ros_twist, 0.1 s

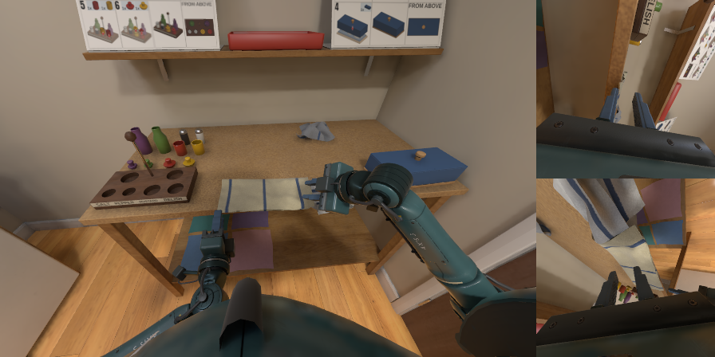R 451 -156 124, 65 38 -66, -76 28 -58, 28. L 434 101 52, 100 3 -2, 2 -1 100, 26. Base. Head -6 41. Camera 113 -8 476, 75 -7 -66, -10 -100 0

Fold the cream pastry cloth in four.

right_twist: {linear: {x: 0.024, y: 0.034, z: 0.024}, angular: {x: 0.14, y: 0.48, z: -0.27}}
right_gripper: {position: 0.032}
left_twist: {linear: {x: 0.006, y: -0.001, z: -0.016}, angular: {x: 0.00, y: -0.04, z: 0.00}}
left_gripper: {position: 0.029}
cmd_vel: {linear: {x: 0.000, y: 0.000}, angular: {z: 0.00}}
head: {pan: 0.00, tilt: 0.00}
